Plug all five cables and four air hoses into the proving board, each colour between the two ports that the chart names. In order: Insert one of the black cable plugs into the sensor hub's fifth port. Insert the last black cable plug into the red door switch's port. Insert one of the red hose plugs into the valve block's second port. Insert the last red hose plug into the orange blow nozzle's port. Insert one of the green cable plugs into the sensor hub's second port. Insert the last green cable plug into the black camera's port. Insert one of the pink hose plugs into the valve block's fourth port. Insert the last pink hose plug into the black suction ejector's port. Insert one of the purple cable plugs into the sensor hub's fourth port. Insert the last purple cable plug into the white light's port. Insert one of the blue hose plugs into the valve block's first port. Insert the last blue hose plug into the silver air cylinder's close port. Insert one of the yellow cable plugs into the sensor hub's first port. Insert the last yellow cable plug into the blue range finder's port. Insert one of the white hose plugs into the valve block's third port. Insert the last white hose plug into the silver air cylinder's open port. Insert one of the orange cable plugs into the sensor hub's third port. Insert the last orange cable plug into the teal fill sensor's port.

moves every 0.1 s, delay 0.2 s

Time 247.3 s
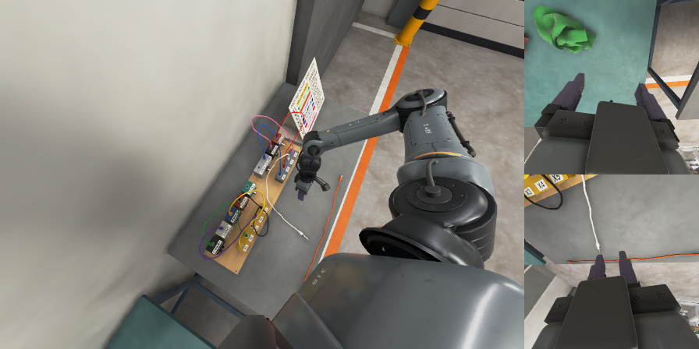C568 R546701303508592462555527579028e601592335 L389692128500600500569500572094e470652166 E455568

R494511462493498483500e449528502
R496514464494499483500e445522501
R497518469495499483500e443521497
R498522472496499483500e441521491
R500526477496500482500e441520485
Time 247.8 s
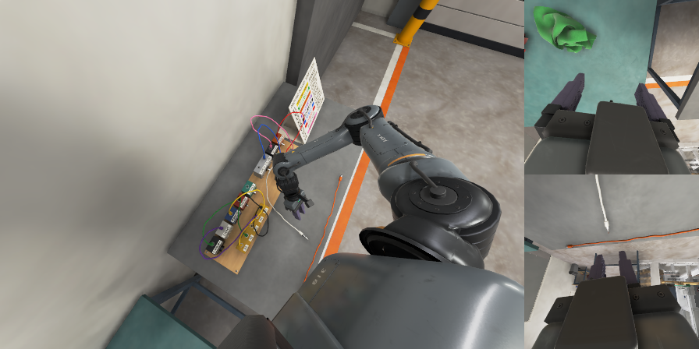C568 R543709281541577451561517577028e569611335 L389692128500600500569500572094e470652166 E455568

R501529482497500482500e442521478
R502532487498500485500e447521473
R503533491499501488500e455520469
R503527496500500493500e471516474
R501518499501500498500e487510484
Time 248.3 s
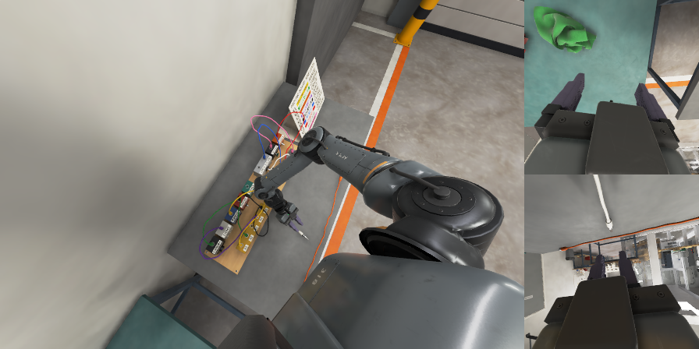C568 R544726271562558447564501577028e538623322 L389692128500600500569500572094e470652166 E455568

R502509501
R501503500500500500500
hold
hold
R508508495500501500500
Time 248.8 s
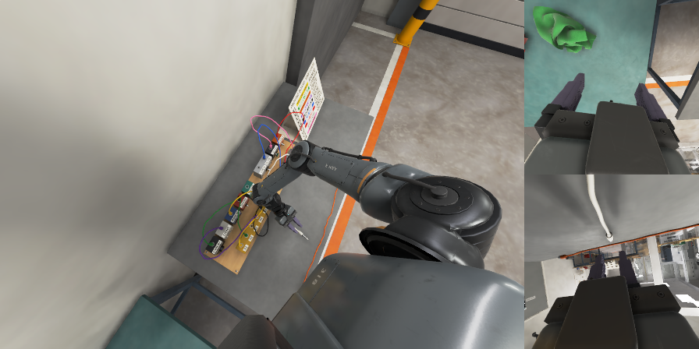C568 R545731270563557447564500577028e535626317 L389692128500600500569500572094e470652166 E455568

R515516489500502500500
R517521487500502500500
R513523490
R507519494
R502512497
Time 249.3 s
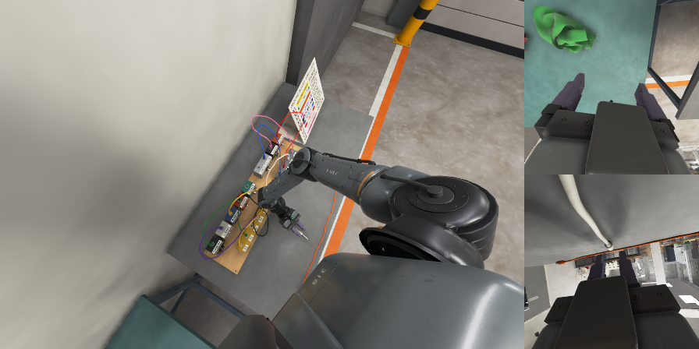C568 R551738267562557446566500575028e537630313 L389692128500600500569500572094e470652166 E455568

R500506500
R500503500501501501500
R500503500501501501472
hold
hold
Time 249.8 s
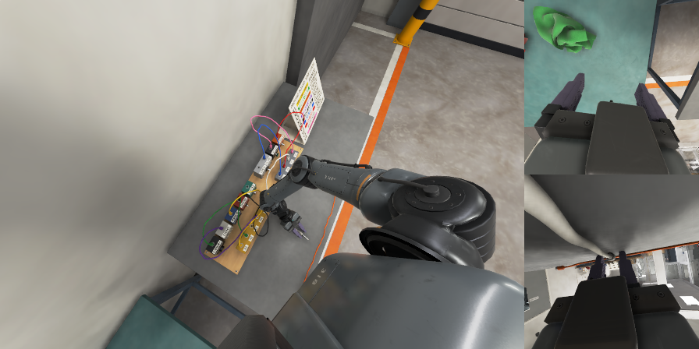C568 R552742265561557445567500575028e537634308 L389693128500600500569500572094e470652166 E455568

hold
hold
hold
hold
hold
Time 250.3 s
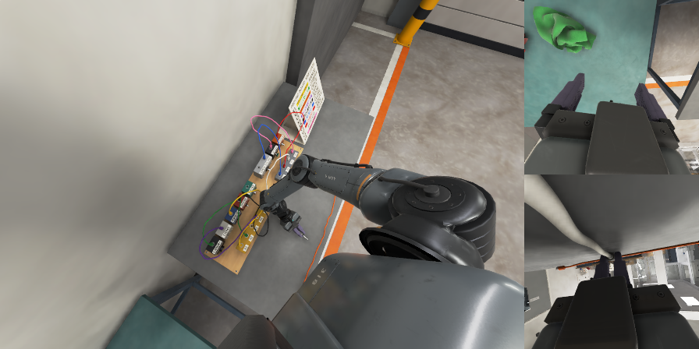C568 R551742265561557445567500575012e537634309 L389693128500600500569500572094e470652166 E455568

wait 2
R502490501
R502476501501500502500
R499463502501499508500
R496457504501499513500e544469544
R493456507502500516500e547466539
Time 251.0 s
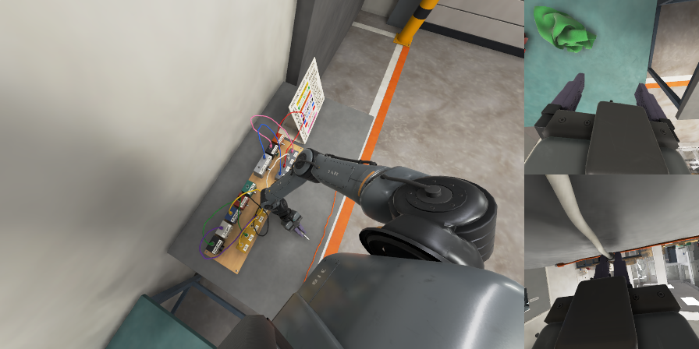C568 R552737265561558446566500575012e541630315 L389692128500600500569500572094e470652166 E455568

R492457509502500518500
R489458513503500518500
R487460517504500517500
R483464523505501517500
R480468528506501517500
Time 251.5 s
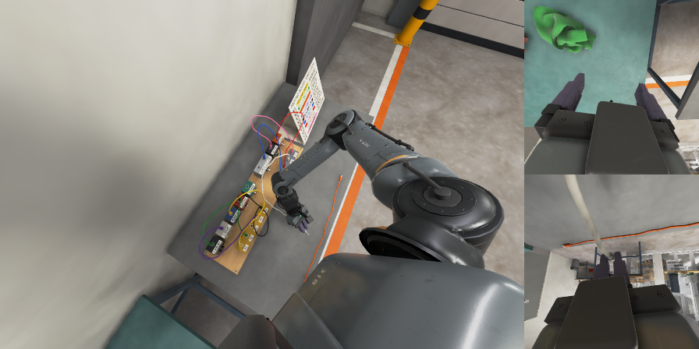C568 R548713270540577450563517576012e565611336 L389692128500600500569500572094e470652166 E455568

R477474534507501517500
R474479538507502517500e528472503
R473485541508502516500e523477501
R472491543510502515500e520483499
R472495544511502515500e517487498
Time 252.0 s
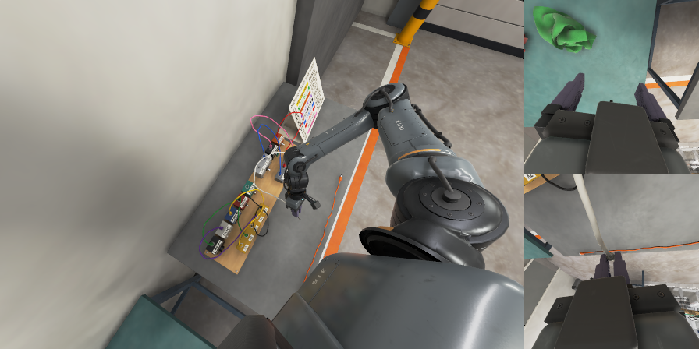C568 R534695289508592461556528578012e587591341 L389692128500600500569500572094e470652166 E455568

R472498545512502514500
R472500546512502514500
R472501545513502513500
R473502545514502512500
R473502544515502512500
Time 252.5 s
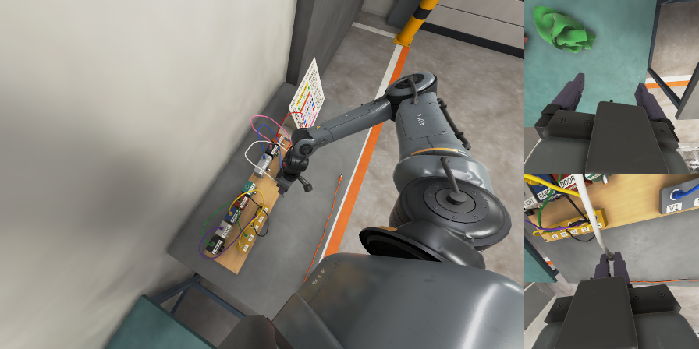C568 R518694314480596482551526582012e593586340 L389692128500600500569500572094e470652166 E455568

R474504544515501511500
R475507544516500511500e494504501
R475511542517500510500e491508501
R477515539517500509500e489514500
R481525531514499507500
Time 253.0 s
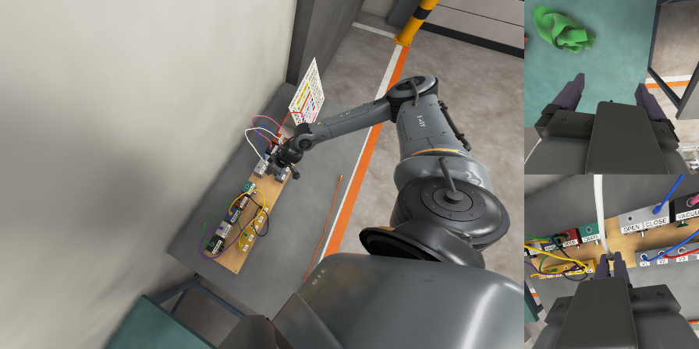C568 R503696339459591510548512587012e591589340 L389692128500600500569500572094e470651166 E455568

R486532524511499505500
R492528513506500503500
R497520504
R500511500
hold
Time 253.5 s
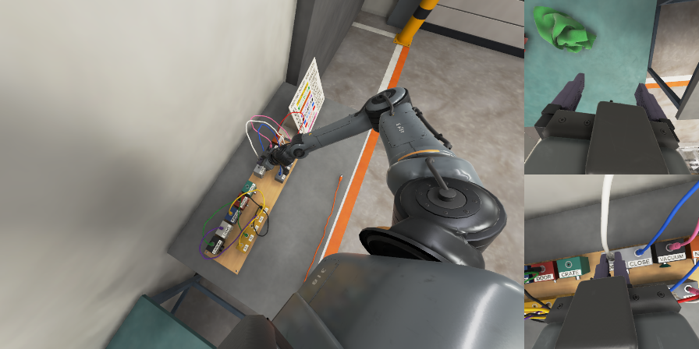C568 R495708352451583526547500588012e585598339 L389692128500600500569500572094e470652166 E455568

R500501499
hold
hold
hold
hold
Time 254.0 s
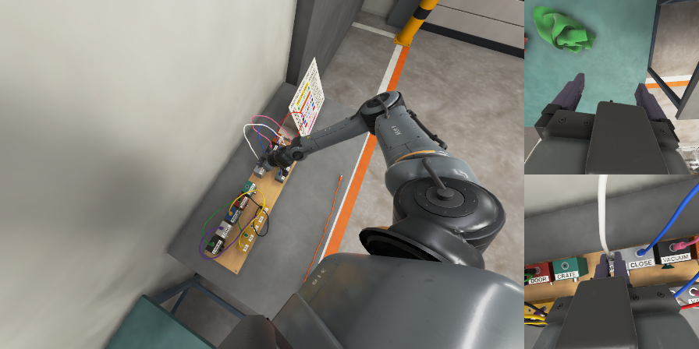C568 R494711352451583526547500588012e583599339 L389692128500600500569500572094e470652166 E455568

hold
R500506500502500504500
R500512500504500506500
R501512499503500504500
R500508500
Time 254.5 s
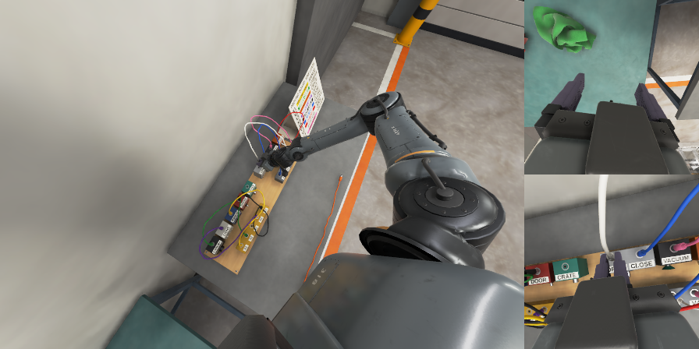C568 R494712352449581527547500588012e583600338 L389692128500600500569500572094e470652166 E455568

R499506500
R500505500
R501504500
hold
hold
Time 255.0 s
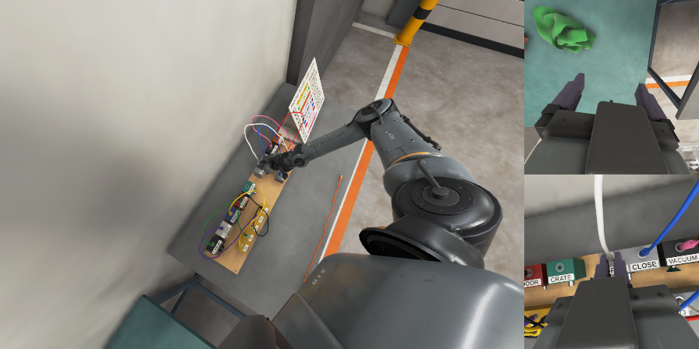C568 R494717352446579529547500588012e582604337 L389692128500600500569500572094e470652166 E455568

R500500500
hold
R500504500
R501510499499500500500
R502514498499499499500
R504517497499499497500e491506499
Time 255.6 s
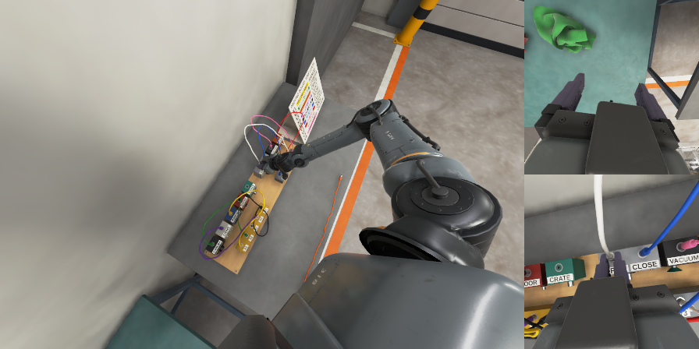C568 R494718352446579529547500588012e582605337 L389692128500600500569500572094e470652166 E455568

R505517496e490505500
R506521495498500497500e492509497
R506517495e494507497
hold
R504508497499500497500
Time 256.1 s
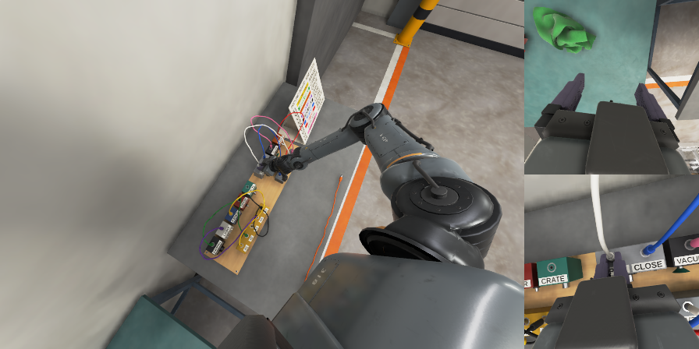C568 R494723352445579528547500588012e579608336 L389692128500600500569500572094e470652166 E455568

R501501500500500499500
R500499501501500500500
R500498501
hold
hold
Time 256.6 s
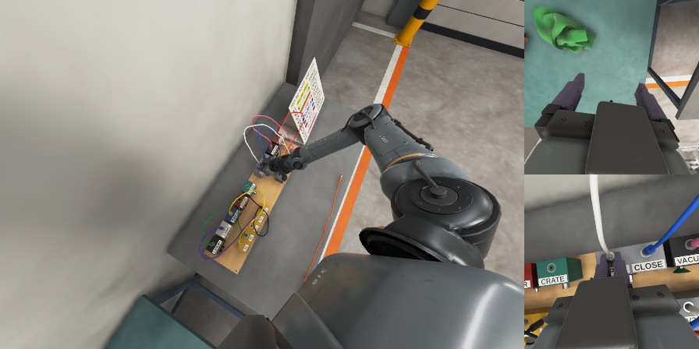C568 R494723352445579529547500588012e579608336 L389692128500600500569500572094e470652166 E455568

R500499500
R501501500500500500516
hold
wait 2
R501498499
R507489496
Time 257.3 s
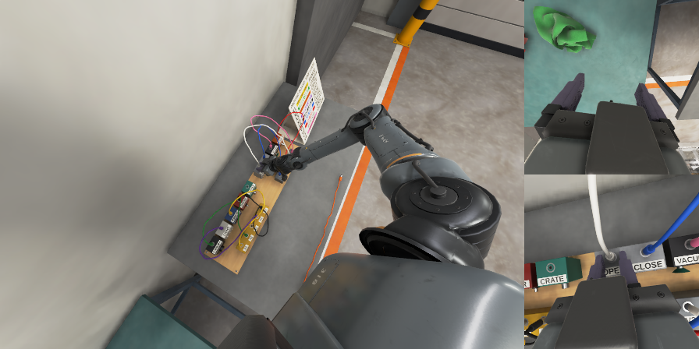C568 R494723352446579529547500588028e579608336 L389692128500600500569500572094e470652166 E455568

R514478491
R522470482498501501500
R526468473495503502500
R526473467490506502500e531476498
R522479463486508503500
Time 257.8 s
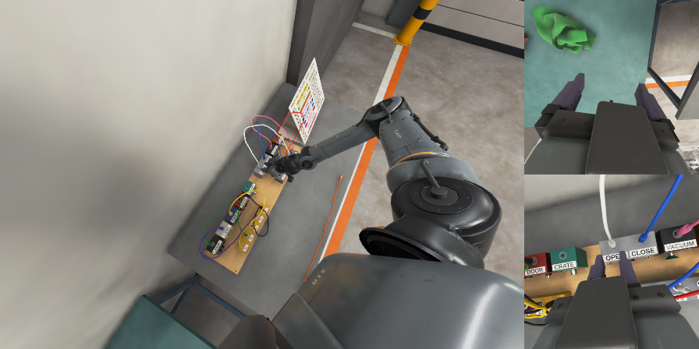C568 R502713346445579528548502588028e588602336 L389692128500600500569500572094e470652166 E455568

R519484461484508503500
R519488459483508502500
R517490459483508501500
R516493457482508501500
R515496456482508501500
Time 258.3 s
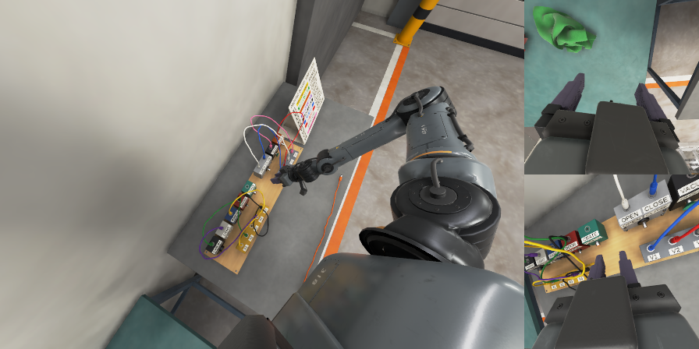C568 R515702323446583512561529573028e605590333 L389692128500600500569500572094e470652166 E455568

R515498455482507500500
R514499454483507499500
R514499454483507498500e502500499
R514500453482507498500
R513499454482506498500
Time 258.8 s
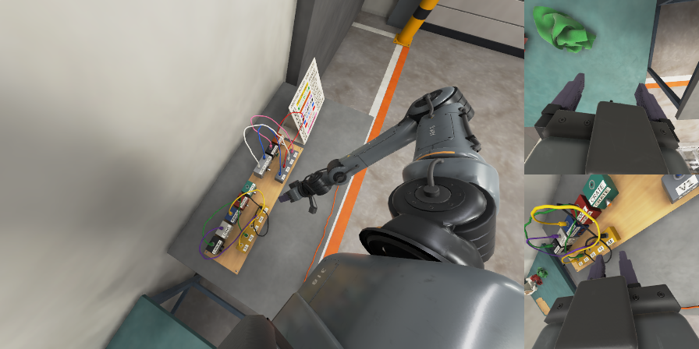C568 R523700300447585493570548552028e609589331 L389692128500600500569500572094e470652166 E455568

R513500453482506497500
R513500454483506496500
R514499453483506496500
R514500453483506495500
R514500453483506494500
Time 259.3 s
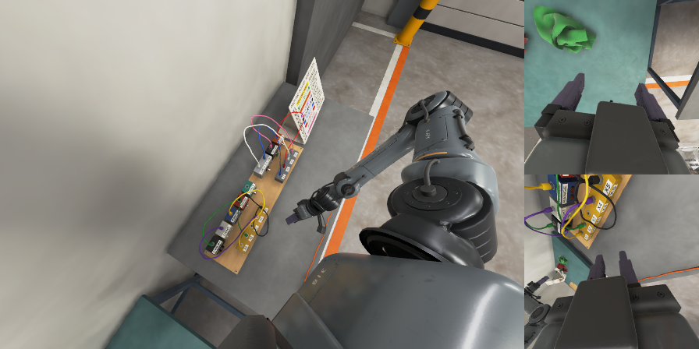C568 R532695268450582472579557524028e612586323 L389687124500600500570500571094e470647161 E455568

R513499454484507494500e494513498
R514499454484507494500
R514501455484507493500
R513504455484507492500
R512506455484507492500
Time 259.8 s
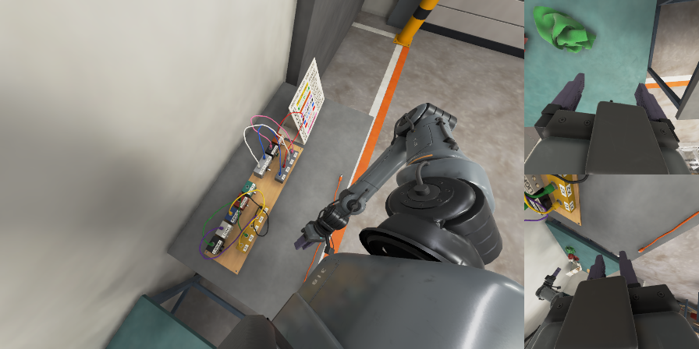C568 R539700248454575452587550496028e607599328 L389693128500600500569500572094e470652166 E455568

R512509456485507492500
R512513458486507491500e488528489
R510517461486508491500e486530487
R508523464486508490500e489530482
R507528469486508490500e496528476
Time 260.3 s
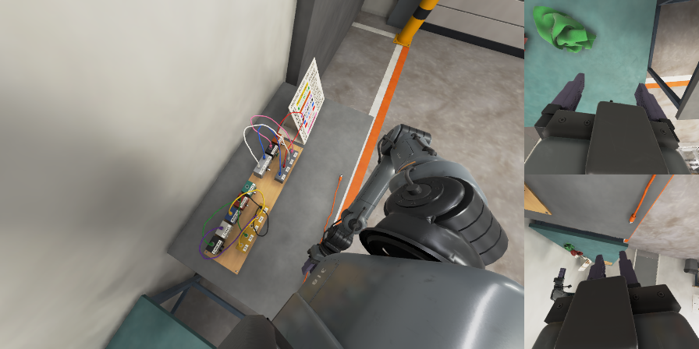C568 R546705224459566438591530471028e603613323 L389692128500600500569500572094e470652166 E455568

R505533475487508490500e497527474
R503537482489507490500e499525472
R499538488492506492500e502522469
R499530494496504495500e504515474
R500519498499502498500e503509483
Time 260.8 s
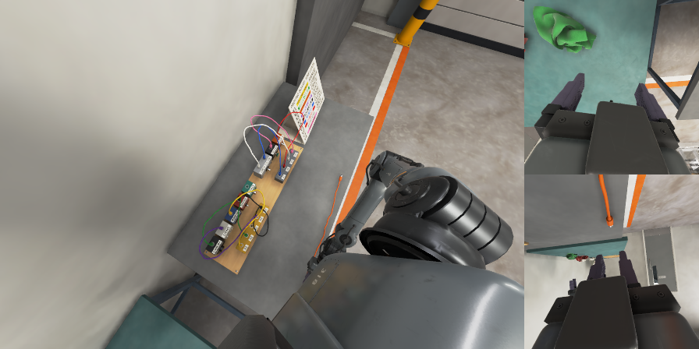C568 R549725209460558429588502452028e600631306 L389692128500600500569500572094e470651166 E455568

R500510500e501504492
Re500501498
R500500500
hold
hold
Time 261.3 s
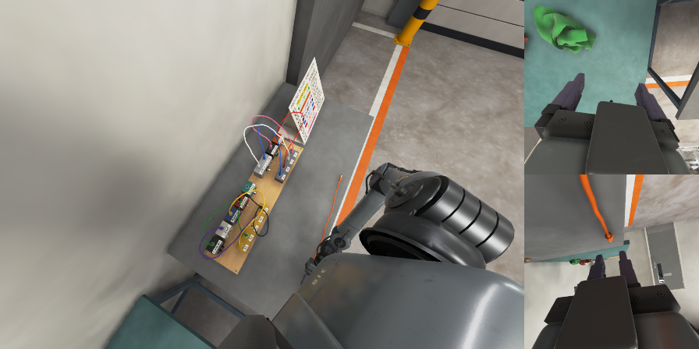C568 R549731208460557429587500451028e601633301 L389692128500600500569500572094e470652166 E455568

hold
R495508492500499500500e499507488
R491516484500498500500e498514476
R490521482e496516472
R493523487500498500500e494515473
R496518493e495510479
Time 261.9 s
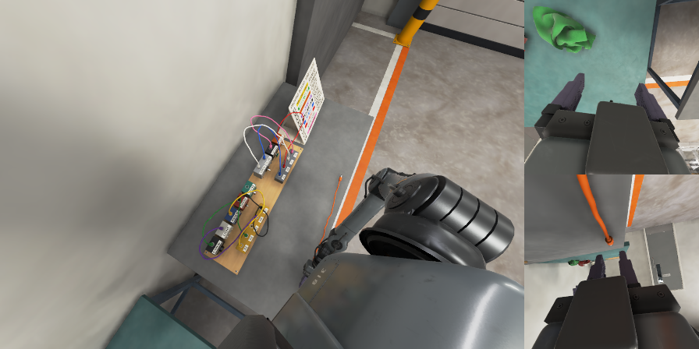C568 R546735203461557428588500452028e600638293 L389692128500600500569500572094e470652166 E455568

R498512497e497506487
R500506499
hold
R500503500500500500472
hold
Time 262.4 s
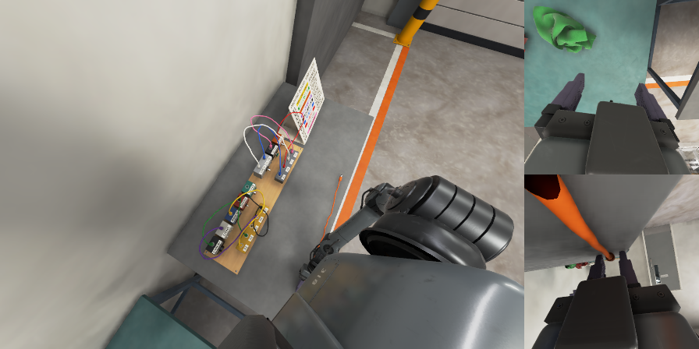C568 R545742201462557427589500454028e599641287 L389692128500600500569500572094e470652166 E455568

R500503500501500499500
R500503500
hold
hold
hold
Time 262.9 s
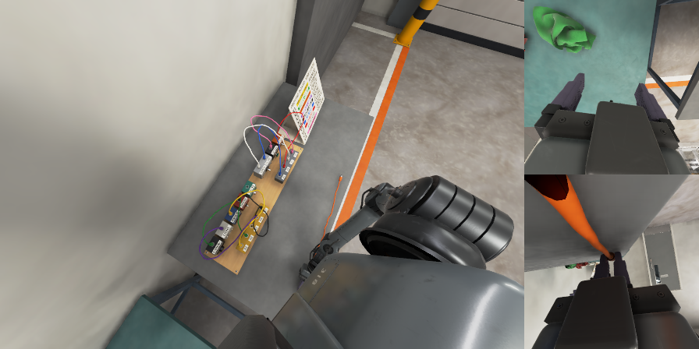C568 R545742201462557427589500454013e599641287 L389692128500600500569500572094e470652166 E455568

hold
R501491499e510495500
R501477499500498501500e516490504
R501467499500492505500e512488515
R500464501501488509500e505488522
R499466502501486511500
R499470502501485511500
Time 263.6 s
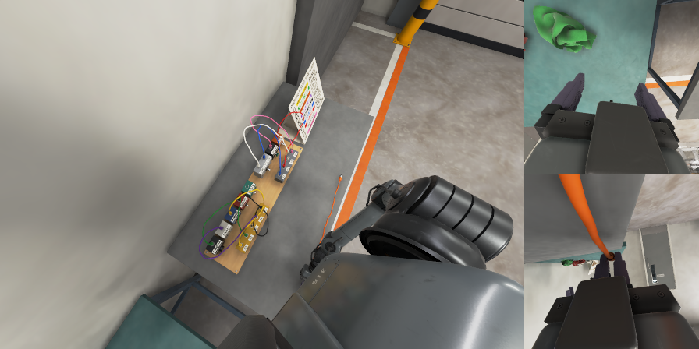C568 R545731201465556425592505461013e604636293 L389692128500600500569500572094e470652166 E455568

R497473503502486511500
R496473504502487512500
R496473506502487513500
R494473508503487513500
R492474510504488513500
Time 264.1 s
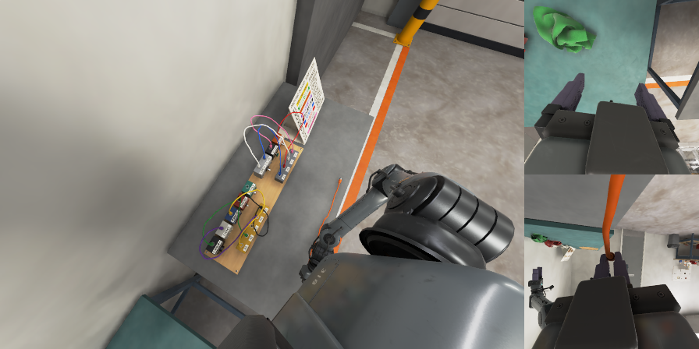C568 R544716202473552419596525484013e603632301 L389692128500600500569500572094e470652166 E455568

R490475511504489513500
R489477514505490514500
R487479516505490514500
R484481519506490514500
R482483521507491514500e491491517
